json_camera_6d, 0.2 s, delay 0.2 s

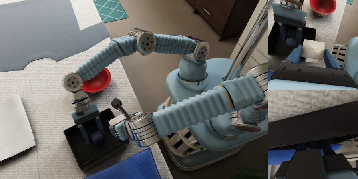R -149 179 785, 33 92 20, 88 -38 29, 51. L -42 124 739, -31 10 94, 84 -44 32, 74. Camera 1333, 0 -59 -81
{"right": {"position": [-0.149, 0.179, 0.785], "rotation": [-0.342, -0.083, 0.936, 0.878, -0.383, 0.287], "gripper": 0.051}, "left": {"position": [-0.042, 0.124, 0.739], "rotation": [-0.444, -0.894, -0.057, 0.839, -0.437, 0.324], "gripper": 0.074}}

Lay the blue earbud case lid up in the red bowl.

{"right": {"position": [-0.150, 0.157, 0.759], "rotation": [-0.346, -0.093, 0.934, 0.879, -0.381, 0.288], "gripper": 0.042}, "left": {"position": [-0.042, 0.123, 0.739], "rotation": [-0.444, -0.894, -0.058, 0.839, -0.437, 0.324], "gripper": 0.064}}
